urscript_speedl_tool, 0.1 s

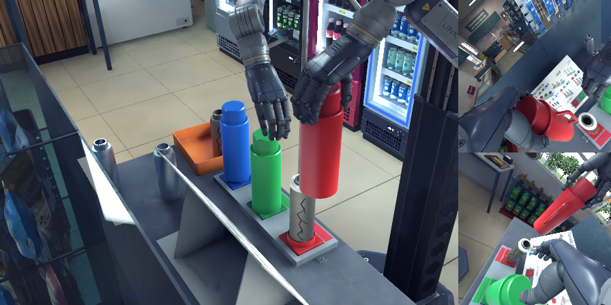R 72 555 943, 0 100 0, 34 0 -94, 78, tips 15 0 124, 21 93 125, 4 93 125, -12 94 122, -28 95 107. L 146 419 756, 0 100 0, 95 0 30, 68, tips 15 -5 125, 21 -89 126, 4 -88 125, -12 -82 121, -28 -84 109. Base. Camera 844, -3 55 83, 100 6 0

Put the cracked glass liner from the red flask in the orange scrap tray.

speedl(in_tool([0.051, 0.232, 0.027, 0.02, 0.05, 0.41]), a=5) # right
rq_move(48) # right
set_thumb([0.000, 0.000, 0.000]) # right
set_index([0.000, 0.000, 0.000]) # right
set_middle([0.000, 0.000, 0.000]) # right
set_ring([0.000, 0.000, 0.000]) # right
set_little([0.000, 0.000, 0.000]) # right
speedl(in_tool([-0.197, -0.030, 0.009, 0.00, 0.00, 0.00]), a=5) # left
rq_move(112) # left
set_thumb([0.000, 0.000, 0.000]) # left
set_index([0.000, 0.000, 0.000]) # left
set_middle([0.000, 0.000, 0.000]) # left
set_ring([0.000, 0.000, 0.000]) # left
set_little([0.000, 0.000, 0.000]) # left
set_base([0.000, 0.000, 0.00])
